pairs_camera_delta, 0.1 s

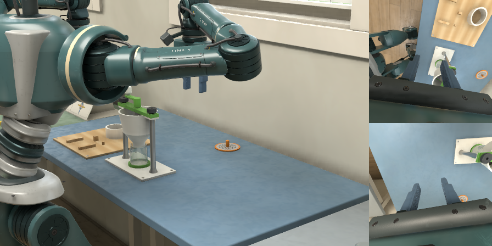R 27 -97 1617, 1 96 29, -72 -20 67, 46. L -310 -160 1847, 2 96 29, 81 -18 56, 46. Base. Camera 658, -1 -96 -28

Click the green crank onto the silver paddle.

done
